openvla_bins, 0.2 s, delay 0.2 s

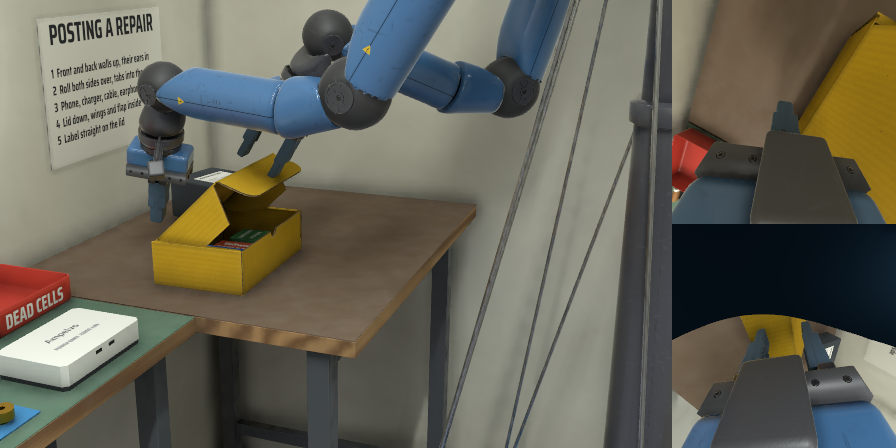R -118 -103 1392, -47 78 42, -81 -57 13, 48. L -288 -20 1437, -14 82 55, 98 18 -1, 0. Base. Camera 492, 0 -96 -29

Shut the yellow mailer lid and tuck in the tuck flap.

128 128 128 128 128 128 131 133 134 134 131 153 112 0 128 128 128
